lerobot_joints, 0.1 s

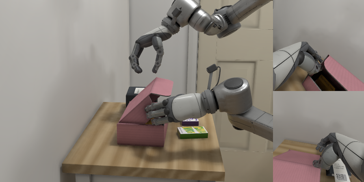R joints 19 59 -39 136 23 -77 97, 541 -241 190, 12 39 -91, 93 -38 -4, 40, tips 14 22 134, 25 78 136, 7 79 135, -11 79 131. L joints 7 10 -58 99 -56 -58 145, 539 -59 106, 64 -64 -42, -73 -68 -7, 5, tips 16 -37 134, 25 -59 137, 7 -56 135, -11 -51 131. Torso joints 806. Camera 644 935 449, -6 -96 -27, -100 6 0
{"right_j1.pos": 19.0, "right_j2.pos": 58.8, "right_j3.pos": -39.1, "right_j4.pos": 136.5, "right_j5.pos": 22.8, "right_j6.pos": -76.7, "right_j7.pos": 96.7, "right_grip.pos": 39, "right_thumb_x.pos": 13.9, "right_thumb_y.pos": 22.2, "right_thumb_z.pos": 133.9, "right_index_x.pos": 24.8, "right_index_y.pos": 78.3, "right_index_z.pos": 135.7, "right_middle_x.pos": 6.9, "right_middle_y.pos": 78.9, "right_middle_z.pos": 135.3, "right_ring_x.pos": -11.3, "right_ring_y.pos": 78.9, "right_ring_z.pos": 131.3, "left_j1.pos": 7.0, "left_j2.pos": 9.6, "left_j3.pos": -57.8, "left_j4.pos": 98.9, "left_j5.pos": -56.2, "left_j6.pos": -57.5, "left_j7.pos": 145.1, "left_grip.pos": 4, "left_thumb_x.pos": 16.2, "left_thumb_y.pos": -36.7, "left_thumb_z.pos": 134.3, "left_index_x.pos": 25.3, "left_index_y.pos": -59.2, "left_index_z.pos": 136.6, "left_middle_x.pos": 6.9, "left_middle_y.pos": -55.7, "left_middle_z.pos": 135.4, "left_ring_x.pos": -11.1, "left_ring_y.pos": -50.9, "left_ring_z.pos": 130.9, "t1.pos": 806.3}

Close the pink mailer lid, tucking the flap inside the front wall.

{"right_j1.pos": 26.2, "right_j2.pos": 53.6, "right_j3.pos": -46.5, "right_j4.pos": 136.2, "right_j5.pos": 24.2, "right_j6.pos": -84.0, "right_j7.pos": 95.5, "right_grip.pos": 39, "right_thumb_x.pos": 14.4, "right_thumb_y.pos": 22.4, "right_thumb_z.pos": 133.9, "right_index_x.pos": 24.8, "right_index_y.pos": 78.5, "right_index_z.pos": 135.3, "right_middle_x.pos": 6.9, "right_middle_y.pos": 79.3, "right_middle_z.pos": 135.3, "right_ring_x.pos": -11.3, "right_ring_y.pos": 79.0, "right_ring_z.pos": 131.3, "left_j1.pos": 7.1, "left_j2.pos": 9.7, "left_j3.pos": -57.8, "left_j4.pos": 99.0, "left_j5.pos": -55.6, "left_j6.pos": -57.4, "left_j7.pos": 144.6, "left_grip.pos": 0, "left_thumb_x.pos": 17.3, "left_thumb_y.pos": -44.7, "left_thumb_z.pos": 132.3, "left_index_x.pos": 24.1, "left_index_y.pos": -53.4, "left_index_z.pos": 134.5, "left_middle_x.pos": 6.8, "left_middle_y.pos": -54.2, "left_middle_z.pos": 134.7, "left_ring_x.pos": -11.1, "left_ring_y.pos": -50.8, "left_ring_z.pos": 130.9, "t1.pos": 804.9}
